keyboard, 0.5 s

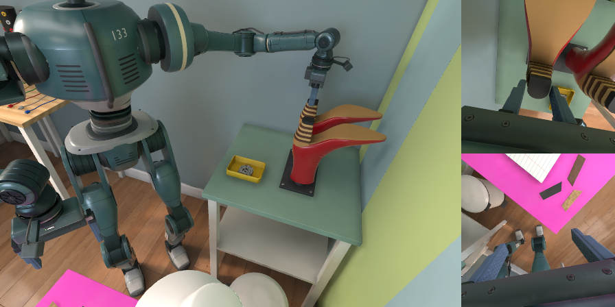R -335 530 299, 0 100 0, -84 0 -54, 110. L 314 439 848, 1 100 1, -36 2 -93, 41. Base. Camera 731, 2 64 77, 100 -3 0

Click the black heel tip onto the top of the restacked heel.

L> r13 s1 z39
